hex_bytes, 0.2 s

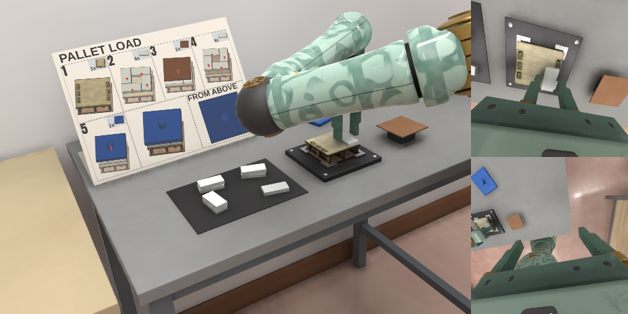R 506 193 1121, 0 100 0, 88 0 47, 110. L 194 477 942, 0 100 1, 89 0 45, 33. Camera 539, -4 48 88, 100 9 0

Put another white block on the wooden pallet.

8008008008008008000007EF7CC73C7FF7FD7ACB37
